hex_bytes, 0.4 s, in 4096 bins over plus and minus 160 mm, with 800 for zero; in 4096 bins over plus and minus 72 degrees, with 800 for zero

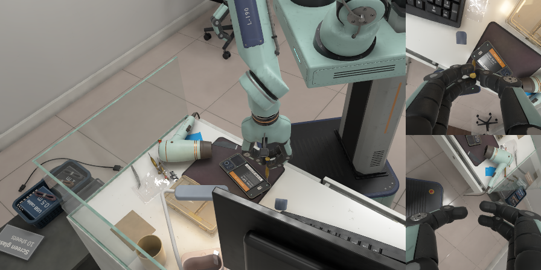R 19 661 1059, -28 91 -31, -94 -33 -11, 20, tips 0 -22 158, 15 20 160, -15 20 160. L 81 771 659, 5 99 14, -99 3 11, 0, tips 0 11 177, 15 -7 173, -15 -4 174. Camera 886, -8 71 70, 99 11 0

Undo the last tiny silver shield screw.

800800800800800800DDF80080080080080080080080080082A7C08018C9839D83FFF800800800800800800800800800
